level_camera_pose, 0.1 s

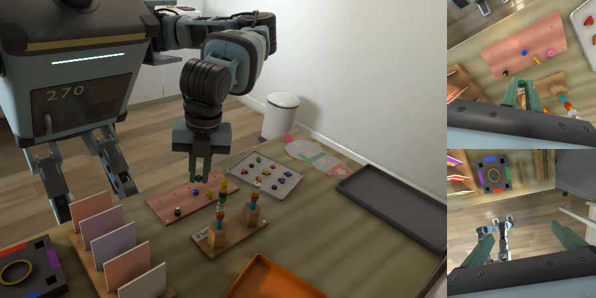R -455 234 370, 0 100 0, -74 0 -67, 110. L -13 406 512, -1 100 0, 100 1 4, 15. Base. Camera 507, 5 55 84, 100 -9 0
R386558342500600500426500433110 L497602378499600500600501504015 B500500500

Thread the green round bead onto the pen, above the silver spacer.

L503591376499600500600501510012
